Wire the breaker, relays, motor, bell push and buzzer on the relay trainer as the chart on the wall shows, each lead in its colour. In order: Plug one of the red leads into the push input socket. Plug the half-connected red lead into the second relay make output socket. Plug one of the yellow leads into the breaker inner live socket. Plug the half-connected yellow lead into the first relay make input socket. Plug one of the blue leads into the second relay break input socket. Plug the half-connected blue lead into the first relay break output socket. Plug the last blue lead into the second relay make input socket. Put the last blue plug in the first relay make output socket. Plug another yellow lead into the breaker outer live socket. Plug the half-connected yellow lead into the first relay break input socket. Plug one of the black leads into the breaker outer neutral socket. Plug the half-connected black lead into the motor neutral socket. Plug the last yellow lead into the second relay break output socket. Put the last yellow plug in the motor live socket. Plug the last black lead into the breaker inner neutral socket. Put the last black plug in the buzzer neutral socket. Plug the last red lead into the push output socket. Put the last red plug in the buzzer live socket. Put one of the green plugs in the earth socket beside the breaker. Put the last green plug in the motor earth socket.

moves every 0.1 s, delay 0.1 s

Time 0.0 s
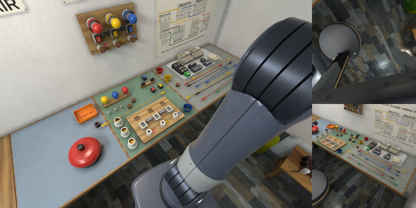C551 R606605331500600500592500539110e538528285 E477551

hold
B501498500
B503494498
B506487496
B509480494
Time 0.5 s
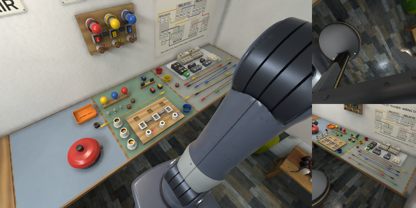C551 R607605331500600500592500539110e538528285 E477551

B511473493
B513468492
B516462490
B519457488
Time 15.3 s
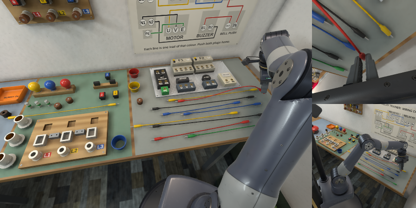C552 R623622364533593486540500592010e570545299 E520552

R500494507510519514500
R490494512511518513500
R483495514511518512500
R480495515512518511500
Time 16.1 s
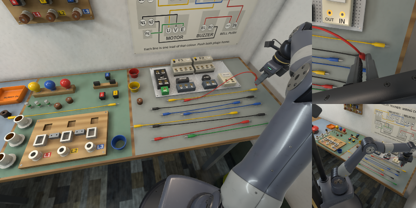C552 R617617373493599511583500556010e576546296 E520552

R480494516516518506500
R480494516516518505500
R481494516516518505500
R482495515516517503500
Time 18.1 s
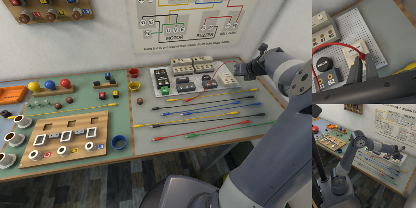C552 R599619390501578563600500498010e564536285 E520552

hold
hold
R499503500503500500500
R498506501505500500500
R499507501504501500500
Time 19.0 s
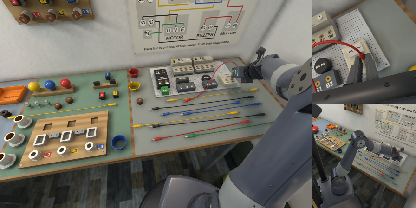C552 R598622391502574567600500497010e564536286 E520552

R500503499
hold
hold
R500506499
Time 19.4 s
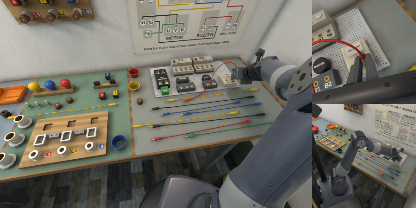C552 R598623391502574567600500497010e564536286 E520552

R500511499
R500515500
R500517499
R500518499
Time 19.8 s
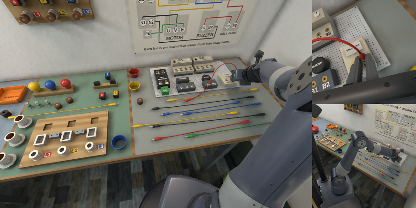C552 R598625391502573568600500497010e565537288 E520552

R500515499
R500512499
R500508499
R500502499
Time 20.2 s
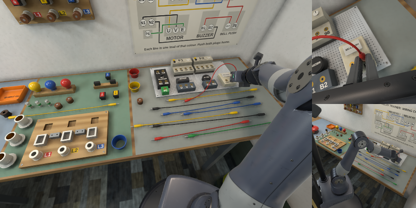C552 R598627391502572569600499497010e565537288 E520552

R500497499
R500496499
hold
hold
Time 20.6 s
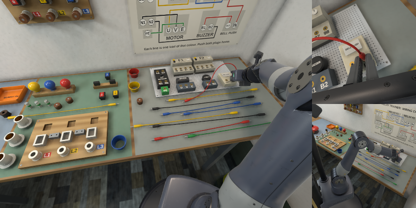C552 R598626391502575566600500497010e565537287 E520552

R500496499501500500510
R500496499501500500507
hold
R500501499
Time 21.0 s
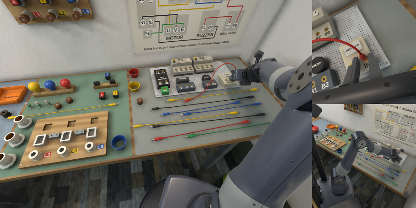C552 R598625391502574567600500497020e565537287 E520552

hold
hold
hold
R500499498
R500495496
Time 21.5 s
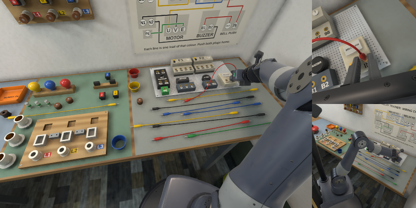C552 R598626391502574567600500497017e565537287 E520552

R500489492
R498483489499500500500
R496478487497501500500
R492476486494504501500
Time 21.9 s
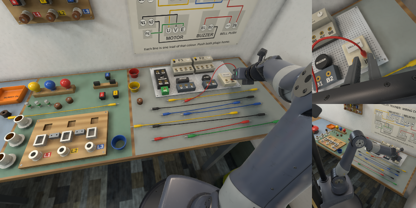C552 R598620387502575566600500497017e563535284 E520552

R488475487491507501500
R483480488487509501500
R479486490483511503500
R478493490480513504500
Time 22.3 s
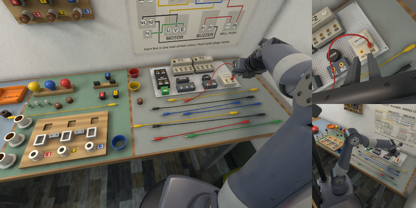C552 R591611382507585552599500486017e558531278 E520552

R477500490480514505500
R476503490480514506500
R476505491481514507500
R476506491481514508500
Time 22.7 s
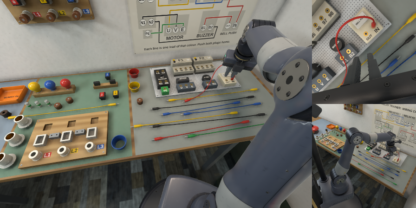C552 R583610378509596527595500468017e555533283 E520552

R476506490481514509500
R476506490482513510517
R476506491483513511500
R476505491483514512500
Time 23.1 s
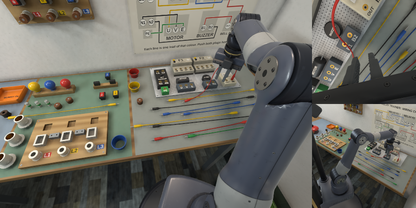C552 R571613374497600495585500447026e555539294 E520552

R476505491484514513500
R476505491485513514500
R476505491485513514500
R476505491486514515500
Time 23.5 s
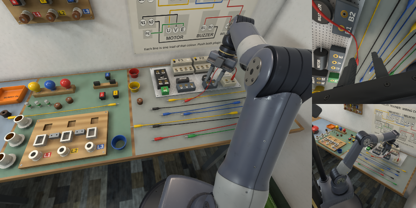C552 R561615371478594476573500432034e557545303 E520552

R477506491487514516500
R478507491488513516500
R478508492489513516500
R480508493491512515500
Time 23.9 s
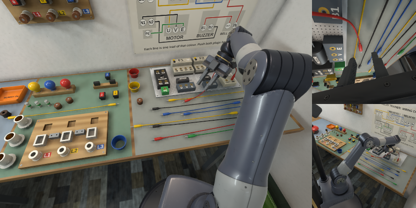C552 R550619367448578465556499417034e560550308 E520552

R485509494494510512500
R490508495496506508500
R494506497498503505500
R498503499
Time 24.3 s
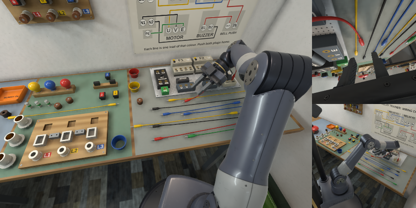C552 R544623365432565466545499411034e562552309 E520552

R500501499500501501500
hold
hold
hold
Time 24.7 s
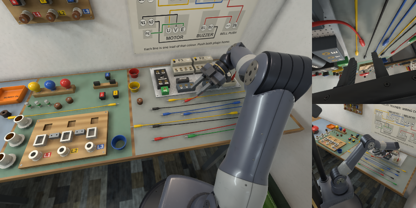C552 R543624365431564466544500410034e563552310 E520552

R498501498500500499482
R496505496
R492510494500501500500
R490514493500502501500
R490515493500502500500
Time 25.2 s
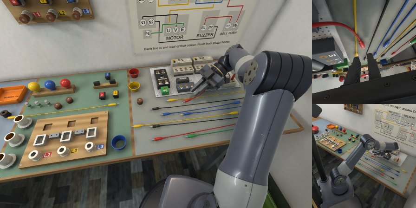C552 R541626364431564467543499410016e562552309 E520552

R491515494
R493513496501501500500
R495511497
R497508498
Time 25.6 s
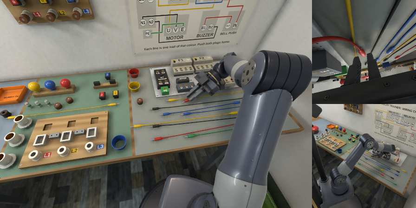C552 R537633361430564468541500409016e561552310 E520552

R499505498
hold
R499503499
R499503499499500500484
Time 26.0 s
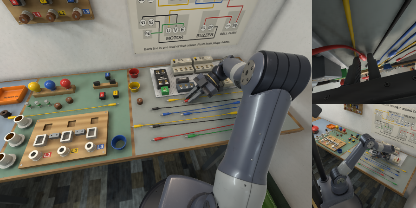C552 R537635361430564469541501409016e560552310 E520552

hold
hold
hold
hold
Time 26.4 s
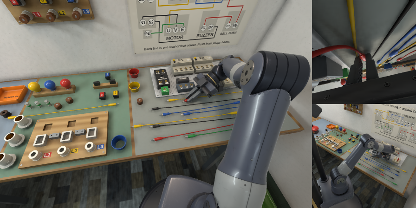C552 R536635362429564469541501409010e560552310 E520552

hold
R501499496
R501494497499499498500
R502485498500498497500
R503475500502497496500
